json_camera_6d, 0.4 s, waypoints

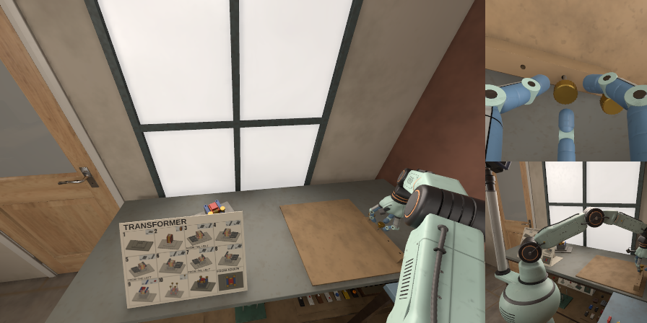R 642 283 744, -1 85 53, 12 -53 84, 40, tips 0 -28 147, 25 14 147, -24 14 147. Base. Camera 734, 0 -85 -53
{"arm": {"position": [0.642, 0.283, 0.744], "rotation": [-0.992, -0.076, 0.099, 0.124, -0.527, 0.841], "gripper": 0.040, "thumb": [0.000, -0.028, 0.147], "index": [0.025, 0.014, 0.147], "middle": [-0.024, 0.014, 0.147]}, "base": [0.000, 0.000, 0.000]}

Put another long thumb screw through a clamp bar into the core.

{"arm": {"position": [0.642, 0.287, 0.746], "rotation": [-0.992, -0.075, 0.099, 0.124, -0.528, 0.840], "gripper": 0.038, "thumb": [0.000, -0.025, 0.147], "index": [0.023, 0.013, 0.147], "middle": [-0.022, 0.013, 0.147]}, "base": [0.000, 0.000, 0.000]}
